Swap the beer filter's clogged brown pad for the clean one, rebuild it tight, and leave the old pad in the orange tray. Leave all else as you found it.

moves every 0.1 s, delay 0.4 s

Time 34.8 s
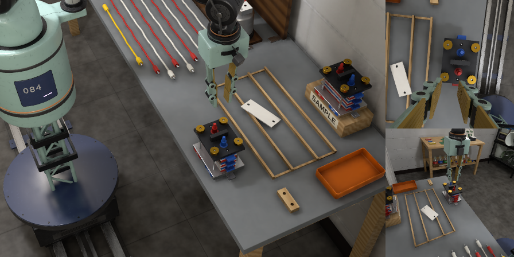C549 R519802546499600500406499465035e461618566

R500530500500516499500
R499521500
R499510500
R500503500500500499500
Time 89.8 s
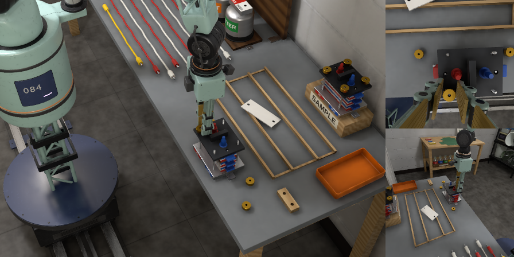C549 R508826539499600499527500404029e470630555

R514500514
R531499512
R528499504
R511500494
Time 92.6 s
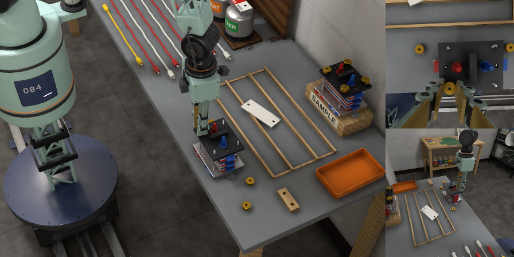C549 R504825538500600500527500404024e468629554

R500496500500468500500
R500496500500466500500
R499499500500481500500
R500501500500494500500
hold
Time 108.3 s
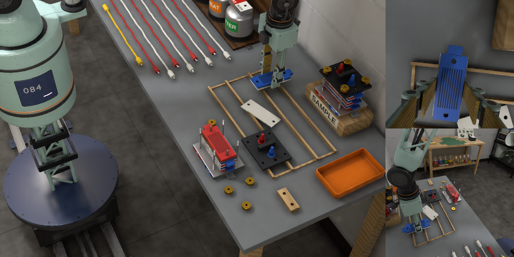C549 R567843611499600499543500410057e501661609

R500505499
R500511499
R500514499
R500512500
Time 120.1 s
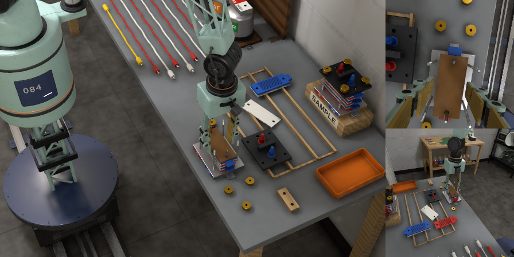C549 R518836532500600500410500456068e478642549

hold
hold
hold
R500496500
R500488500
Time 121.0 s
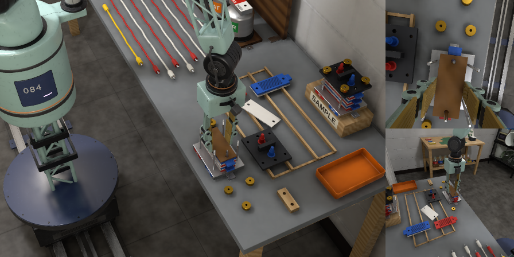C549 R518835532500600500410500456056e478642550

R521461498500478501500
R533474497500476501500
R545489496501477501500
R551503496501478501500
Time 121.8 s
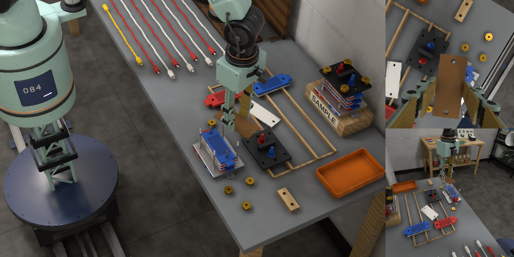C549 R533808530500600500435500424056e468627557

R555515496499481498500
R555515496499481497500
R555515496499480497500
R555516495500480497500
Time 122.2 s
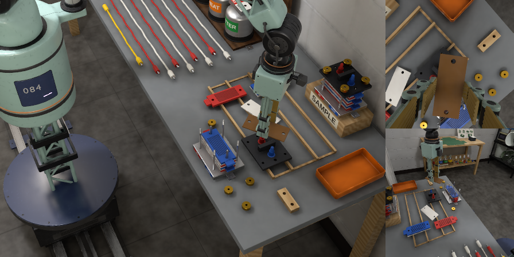C549 R556814529498600501460500408056e480642556

R555516496500481497500
R555516496500481497500
R555517497499481497500
R553519496499481497500
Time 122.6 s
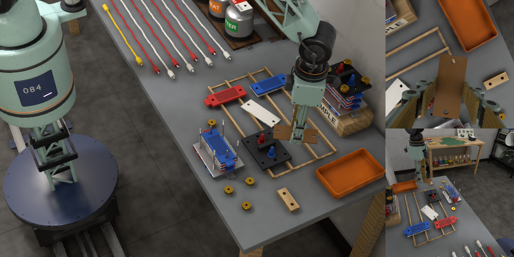C549 R579819527497600500488500401056e492659556

R548524496499480497500
R540532496500479497500
R529536497500481497500
R515531498499486497500
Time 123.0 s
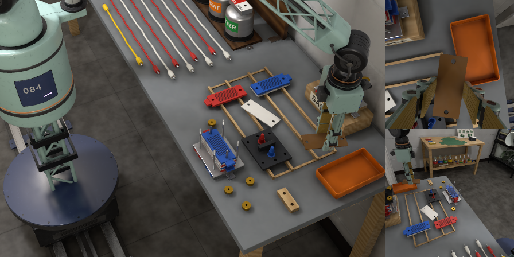C549 R601825525497600501516501401056e503682556

R506520500499492497500
R503509500
R501503500500499498500
hold
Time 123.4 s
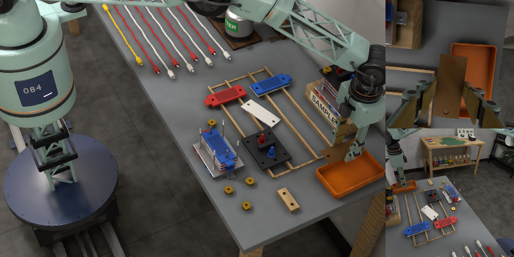C549 R616837524497600501542502409056e511711556

R500500500
B503500500
B514500500
B527500500
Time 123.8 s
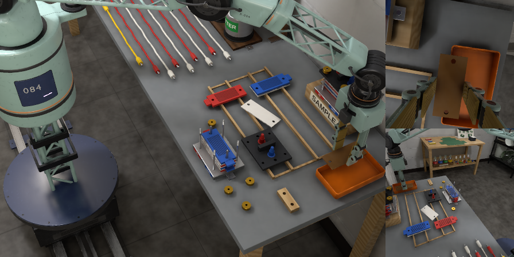C549 R616841524499600500547501412056e511714556

B533499500
B528499499
B514500500
hold
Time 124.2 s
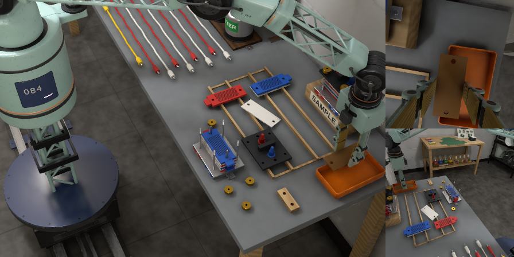C549 R618840521500600500547500412056e512713554

hold
R500499500499500499500
hold
hold
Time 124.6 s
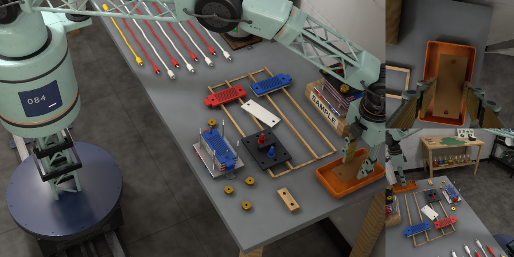C549 R622841512499600501547501412056e517713543

hold
hold
hold
R497506500500501500500
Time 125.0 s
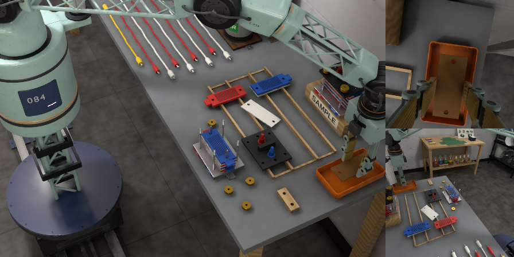C549 R622840513500600500547500412056e517712544

R495513500
R496519500
R499521500
R500517500
R500511500
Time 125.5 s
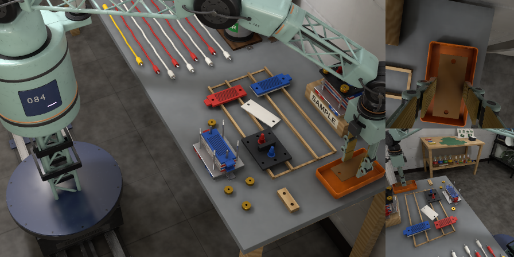C549 R621841513500600500546500411056e517712544

R500505500
hold
hold
hold
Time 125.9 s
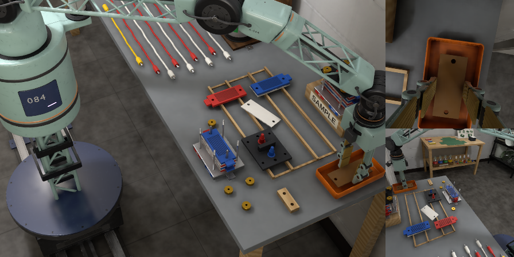C549 R620849513500600500546500411056e517716544

R500500500500500500503
hold
R500496500
R500489500
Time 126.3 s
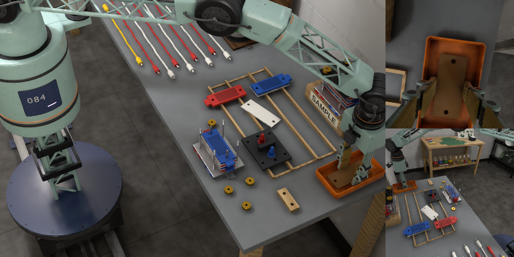C549 R620850513500600500546500411056e517717544

R499477501500503500500
R498467502500506500500
R494464507500510500500
R486472514501513501500
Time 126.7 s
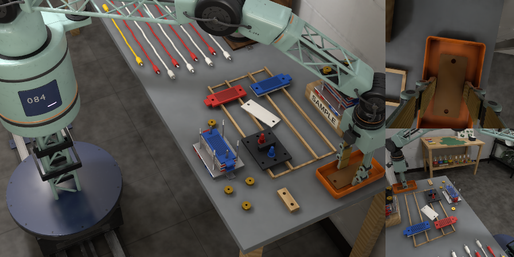C549 R620850513500600500546500411060e517717544

R477485524501515501500
R470494532500516501500
R465498538500516502500
R463500539500517502500
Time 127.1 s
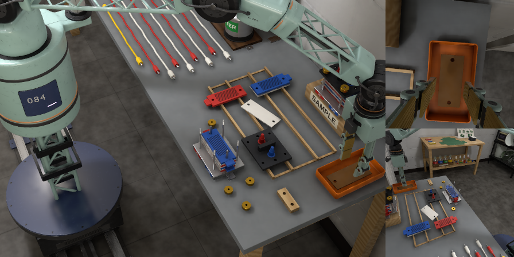C549 R619838514501600500539499408060e515705545

R463500539500517503500
R462499539500517504500
R463500539499517505500
R463500539498517506500
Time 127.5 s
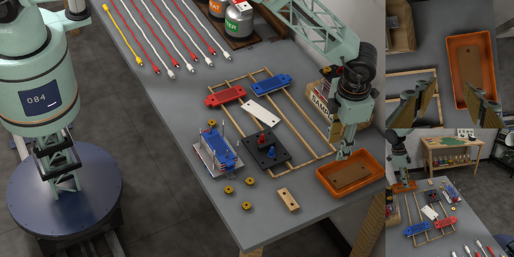C549 R608834526501600499516499401060e511684552

R464499539498516507500
R463500538497516507500
R463501539497517506500
R463500539497517506500
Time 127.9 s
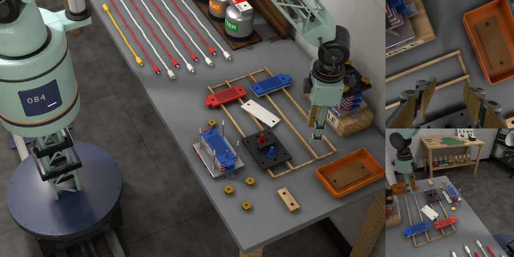C549 R592834543499600498491498400060e508669562

R464501538497517506500
R465501537497516505500
R470506533497516504500
R478514525498515503500
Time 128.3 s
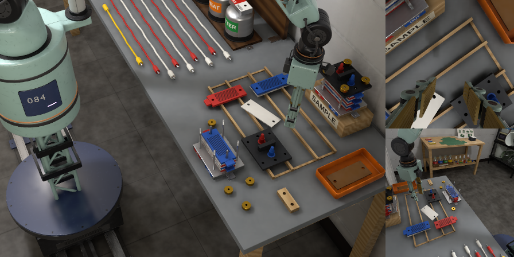C549 R576834559492600494467492406060e505661573

R487521515498513502500
R494521506499509501500
R498515502500505501500
R500507500
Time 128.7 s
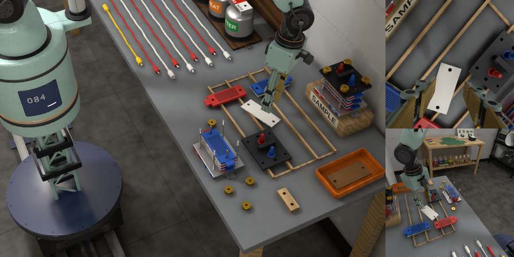C549 R562835575487599492446486417060e503656585

R500501500501501500500
hold
R500500499
R497500502500500500508
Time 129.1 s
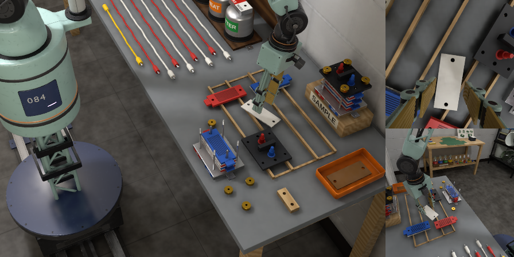C549 R558843579484598491435483426060e506661588

R491500506
R488503508500500499500
R491509505
R493515502
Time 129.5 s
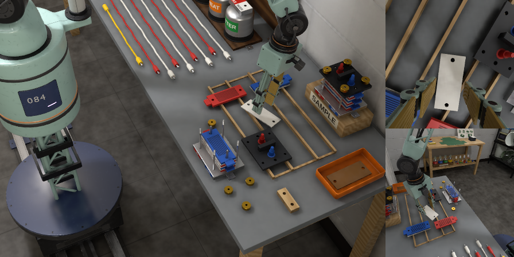C549 R558843579484598492434483427060e506661587

R496517500
R497513500
hold
R500501500
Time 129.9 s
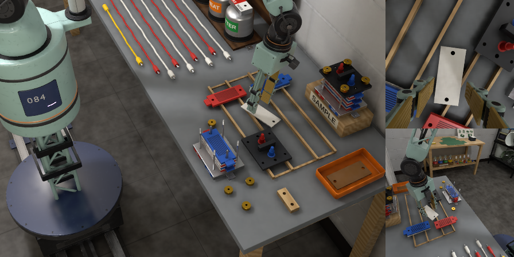C549 R554845581485599492434484427068e506660589

hold
hold
R500500500500500500487
hold
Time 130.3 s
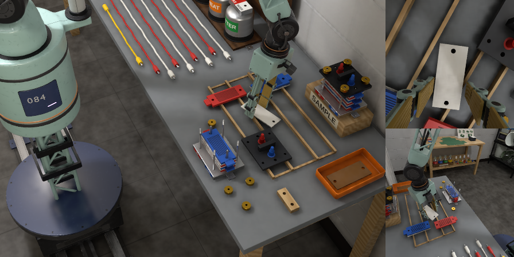C549 R553850581485598492434484427068e508664589

hold
hold
R500496500
R500489500
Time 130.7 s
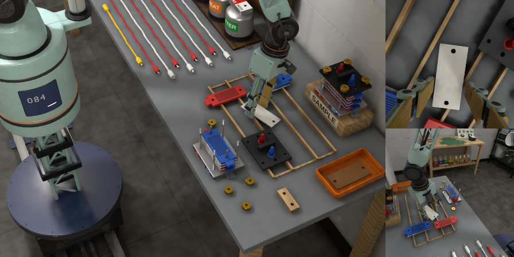C549 R553850581485599492434484427066e508664589

R500477500501501499500
R500463500501503499500
R498452496501505497500
R494449492501507496500
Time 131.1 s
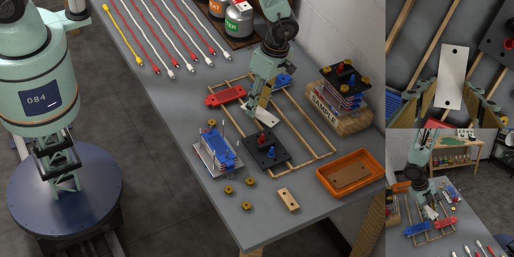C549 R553849581485599492434484427056e507663589

R486454484502508496500
R480462475502508495500
R474473468503508495500
R469483462503507496500
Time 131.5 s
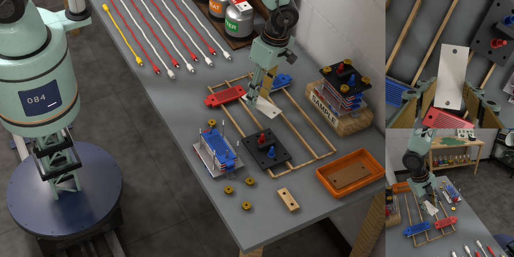C549 R553835581488599494431487429056e500651588

R468491460502507497500
R467495459501507498500
R466495459500506499500
R467496459500506501500
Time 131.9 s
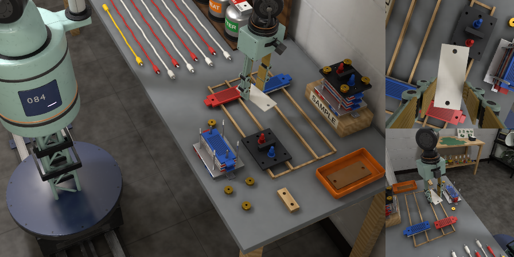C549 R545819571496600497422495437056e487633579

R467498460500506502500
R469503463499506502500
R475510470499506501500
R484520480499505501500
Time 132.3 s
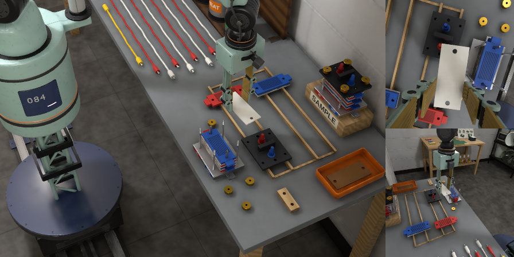C549 R531816554502600500416501445056e478625566

R492525489499504502500
R497523496
R499514500
hold
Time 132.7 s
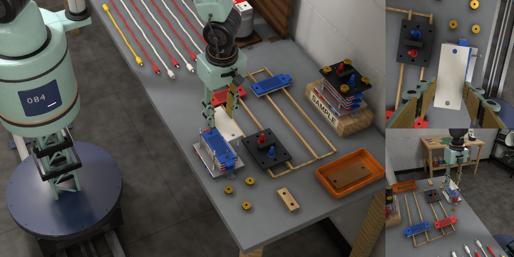C549 R518816539502600501412502453056e472624553

hold
hold
hold
R501505500
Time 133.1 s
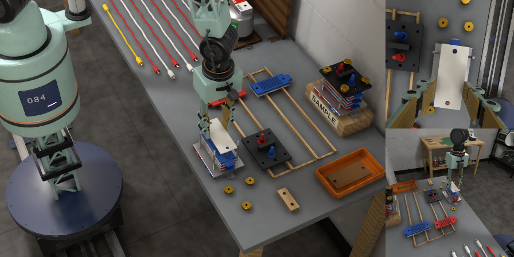C549 R516825536500600501410500456056e477630549

R501511500
R501517500
R500518500
R500519500
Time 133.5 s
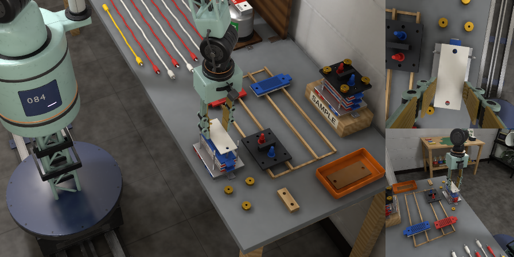C549 R516825536500600500410500456056e477630550

R500517500
R500510500
hold
hold
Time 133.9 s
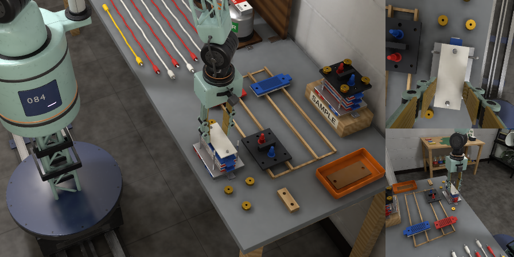C549 R516831536500600500410500456056e481635548

hold
R500500500500500500510
hold
hold
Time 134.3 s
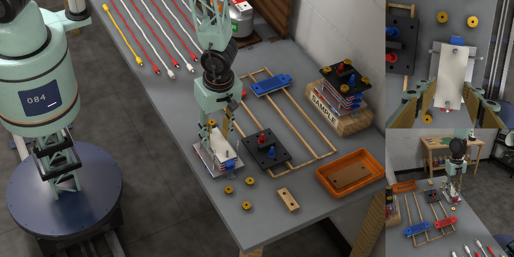C549 R516836536500600500410500456056e484638548

hold
R500499500
R500492500
R500482500
R500466500500499500500
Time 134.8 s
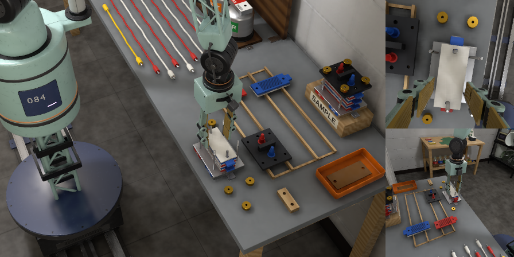C549 R516836536500600500410500456066e484638548

R500456501500496500500
R500457506500487500500
R502468513500479501500
R505487526500474501500
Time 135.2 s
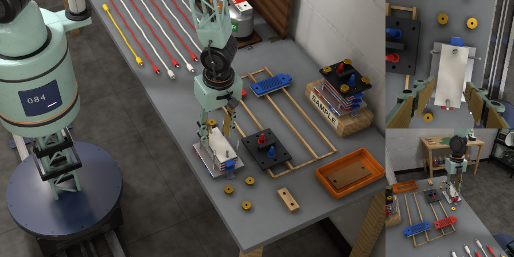C549 R516833536500600500410500456066e482636548

R507501537500473501500
R508511547500472501500
R510515551500471500500
R510517553501471500500
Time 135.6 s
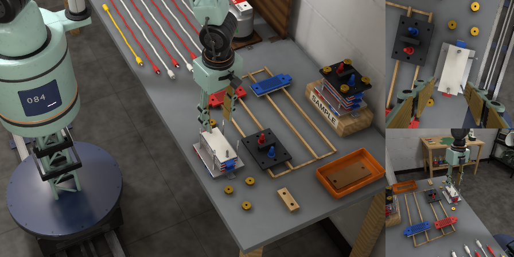C549 R516816539501600500419501441066e472623554

R510518553501471500500
R509518552501471500500
R509517553502471500500
R509518552502471500500
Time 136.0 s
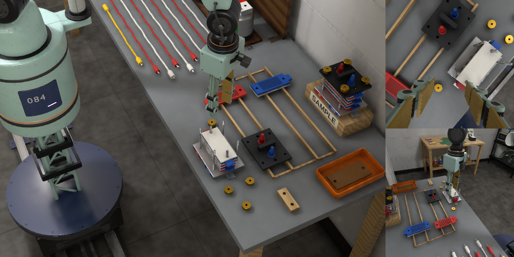C549 R520819557500600499450499414066e477625567

R509521550502471499500
R507527540502471499500
R505533528502473499500
R504531515502479499500
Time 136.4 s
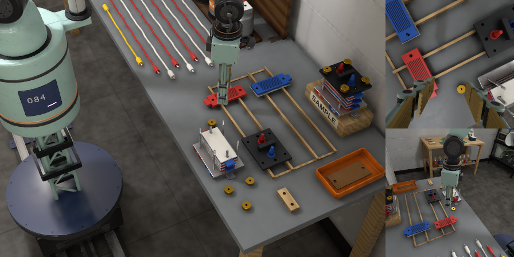C549 R524826579499600498490498400066e485630583

R501523505502487499500
R500511500501494499500
R500504499
hold
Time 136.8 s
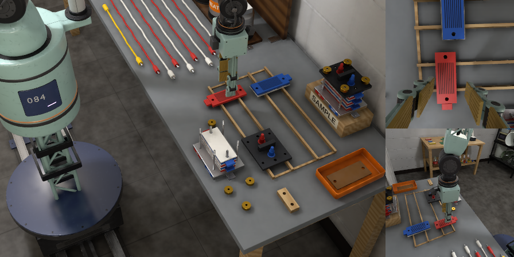C549 R527837596500600499532499405066e493640596

hold
R500505500
R499509500
R500512500
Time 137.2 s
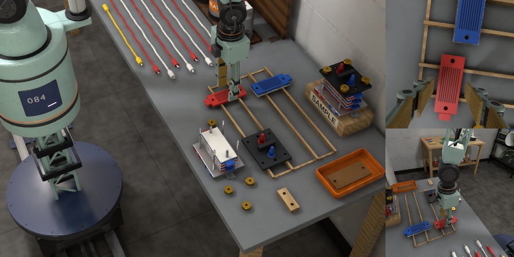C549 R528843597500600499544499410066e496645597

R500511500
R500506500
hold
hold
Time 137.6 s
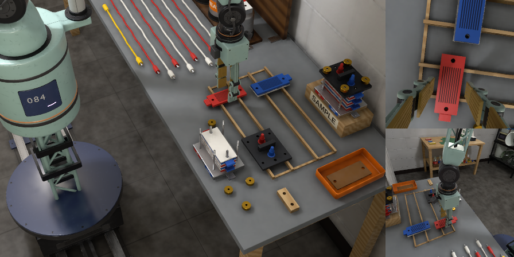C549 R527845597500600500544500410066e497646596

hold
R500500500500500500477
hold
hold
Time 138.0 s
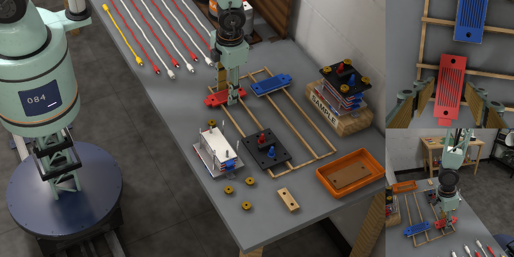C549 R527848597500600500544500410066e499649596

hold
hold
hold
R500499500
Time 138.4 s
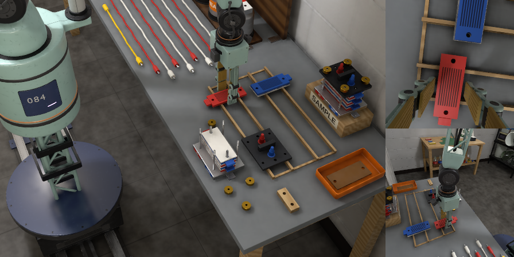C549 R527848597500600500544500410057e499649596

R500493500500501500500
R500484499500504500500
R499470495500513500500
R498459489501522501500
R497457478501528501500
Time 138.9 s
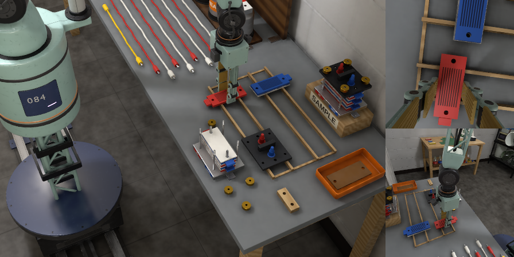C549 R527848597500600500544500410051e499649596

R496463467500530501500
R494473457500529501500
R493480452500527501500
R493485450500526501500
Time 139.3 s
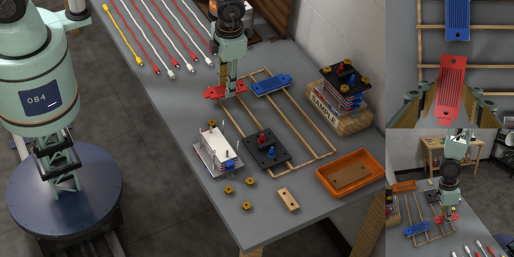C549 R527837595501600500527500404051e492639594

R493488449499525501500
R493489448498525501500
R493489448498525501500
R493489449498525501500
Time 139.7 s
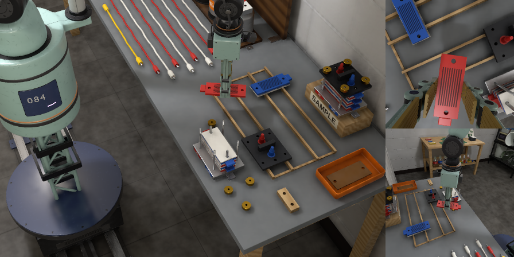C549 R525824579501600501484501401051e483629581

R493489449498525501500
R494493452498525500500
R495499457498524500500
R496511468499523500500
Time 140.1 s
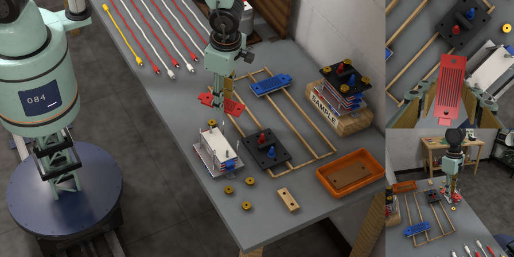C549 R522819557500600501449501414051e477625566

R498521480499521501500
R499523491498514500500
R500518498498506500500
R500509501
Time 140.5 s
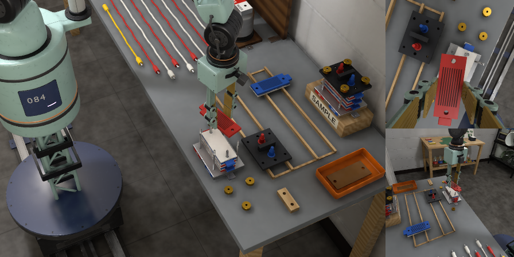C549 R519816537500600501421501438051e472624552

hold
R500500500
hold
R500501500
